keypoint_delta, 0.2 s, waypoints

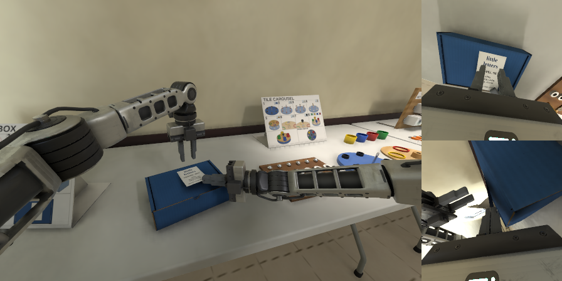R -13 312 385, -94 18 30, 11 97 -21, 0. L -78 267 451, 0 100 0, 89 0 45, 28. Base. Camera 410, 0 42 91, 100 0 0

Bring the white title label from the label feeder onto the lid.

R500500499 L499538500500500500500500500 B500500500
